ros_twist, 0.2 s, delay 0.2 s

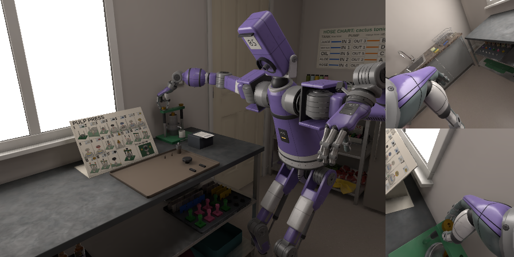R 320 -767 226, -1 0 -100, 73 -69 -1, 26, tips 15 26 125, 24 68 126, 7 67 126, -10 40 66. L 328 453 322, 0 0 -100, -100 -9 0, 96, tips 15 12 123, 21 -106 124, 4 -106 125, -13 -107 122. Base. Camera 980 881 611, -44 -85 -29, -88 47 -3

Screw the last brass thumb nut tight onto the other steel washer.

right_twist: {linear: {x: 0.000, y: 0.000, z: 0.000}, angular: {x: 0.02, y: 0.02, z: -1.68}}
right_gripper: {position: 0.007}
right_thumb: {thumb_x: 0.007, thumb_y: 0.053, thumb_z: -0.022}
right_index: {index_x: -0.001, index_y: -0.025, index_z: -0.009}
right_middle: {middle_x: -0.005, middle_y: -0.026, middle_z: -0.013}
right_ring: {ring_x: 0.000, ring_y: 0.000, ring_z: -0.008}
left_twist: {linear: {x: 0.000, y: 0.000, z: 0.000}, angular: {x: 0.00, y: 0.00, z: 0.00}}
left_gripper: {position: 0.096}
left_thumb: {thumb_x: 0.000, thumb_y: 0.000, thumb_z: 0.000}
left_index: {index_x: 0.000, index_y: 0.000, index_z: 0.000}
left_middle: {middle_x: 0.000, middle_y: 0.000, middle_z: 0.000}
left_ring: {ring_x: 0.000, ring_y: 0.000, ring_z: 0.000}
cmd_vel: {linear: {x: 0.000, y: 0.000}, angular: {z: 0.00}}
